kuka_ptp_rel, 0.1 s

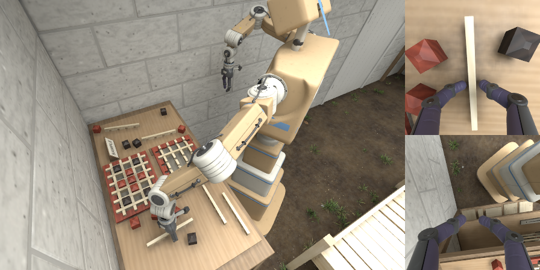R joints 104 14 -110 104 -71 9 39, 360 -136 980, 0 0 -100, -76 65 0, 20, tips 0 -19 146, 0 18 147. L joints 78 91 -125 70 -44 15 48, 147 691 835, 0 0 -100, -90 44 0, 20, tips 0 19 146, 0 -18 146. Torso joints 576. Base. Camera -111 870 1718, 37 -58 -73, -84 -55 1

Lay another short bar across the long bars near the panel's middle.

R: GRIP(20.9)
L: GRIP(11.8)
